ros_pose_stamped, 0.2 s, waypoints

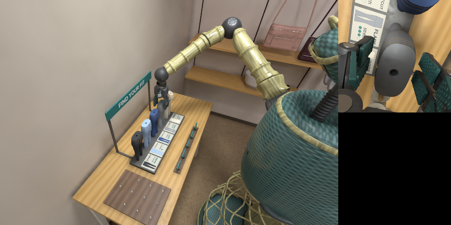R 733 -283 209, 0 0 -100, 100 -8 0, 68. Camera 413 579 963, 21 -71 -67, -95 -32 4
pose: {position: {x: 0.7326, y: -0.2826, z: 0.2093}, orientation: {x: 0.735, y: 0.678, z: 0.003, w: 0.000}}
gripper: {position: 0.0676}

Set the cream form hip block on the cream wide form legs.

pose: {position: {x: 0.7320, y: -0.2844, z: 0.2389}, orientation: {x: 0.735, y: 0.678, z: 0.003, w: 0.000}}
